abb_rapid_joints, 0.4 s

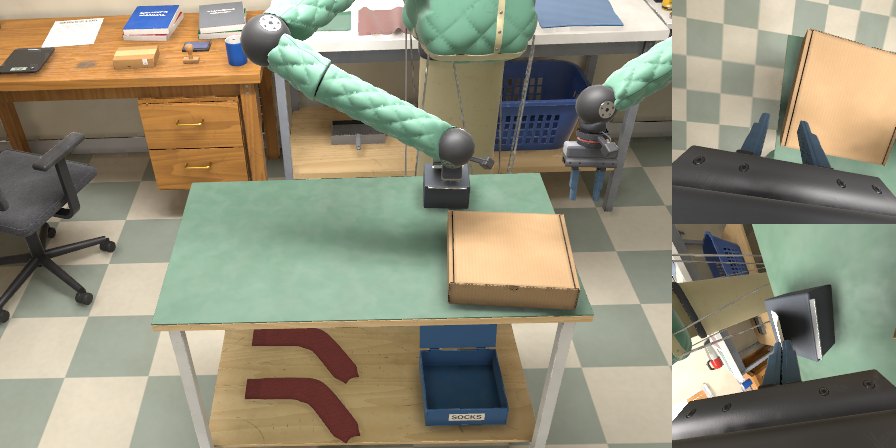R joints 87 39 -113 110 -58 82 -24, 537 -119 138, -70 5 -71, 71 -6 -71, 0. L joints 101 43 -120 115 -109 60 -108, 741 164 185, 27 -3 -96, -10 -100 0, 40. Torso joints 783. Base. Camera 2058 -354 1165, -78 -3 -62, -1 100 -4
T_ROB_R: MoveAbsJ [86.6,39.3,-113.3,109.9,-58.1,81.8,-24.3], vmax, fine, tool0;
T_ROB_R: g_MoveTo 0.1;
T_ROB_L: MoveAbsJ [101.1,42.8,-120.2,114.7,-108.7,60.1,-107.8], vmax, fine, tool0;
T_ROB_L: g_MoveTo 39.7;
Set_torso [783.4];
Set_base [0.0,0.0,0.0];

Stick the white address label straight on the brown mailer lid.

T_ROB_R: MoveAbsJ [87.8,40.1,-112.4,112.0,-57.1,82.4,-22.8], vmax, fine, tool0;
T_ROB_R: g_MoveTo 0.7;
Set_base [0.0,0.2,0.0];
